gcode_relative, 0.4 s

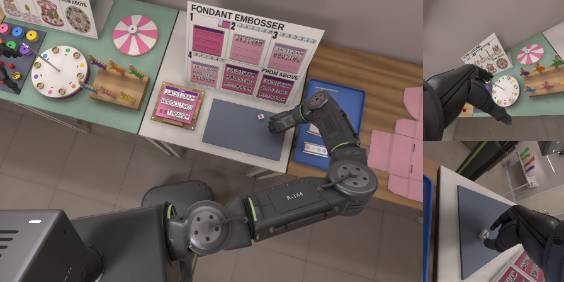R 326 -496 40, 25 9 -96, -34 94 0, 12, tips 13 22 104, 13 57 106, 5 37 63, -9 34 55, -18 32 50. L 511 203 350, 0 0 -100, -100 0 0, 81, tips 13 10 103, 18 -89 104, 3 -90 105, -11 -90 102, -24 -88 86. Base. Camera 140 -239 909, 20 -2 -98, -17 -99 -1

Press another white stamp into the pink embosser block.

T1 G91 G1 X0.5 Y0.6 Z-9.6 A0.0 B0.0 C0.0 S12.3
